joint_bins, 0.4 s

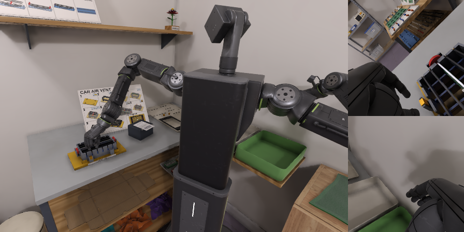R joints -40 68 66 140 106 -72 35, 324 -268 308, -11 51 -85, 98 18 -2, 81, tips 13 -10 103, 18 89 104, 3 90 105, -11 90 102, -24 88 86. L joints 140 73 78 121 -27 -28 -84, -218 516 92, -8 -1 -100, 93 -36 -7, 11, tips 12 -23 105, 12 -56 105, 6 -36 62, -8 -34 55, -18 -33 50. Torso joints 731. Base. Camera -657 -159 578, 81 44 -40, 49 -87 4

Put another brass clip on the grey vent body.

128 128 128 128 128 128 128 255 128 128 128 128 128 128 128 128 128 128 128 128 128 128 128 140 95 120 144 116 140 123 34 128 128 128 128 128 128 128 128 128 128 128 128 128 128 128 128 128 128 128
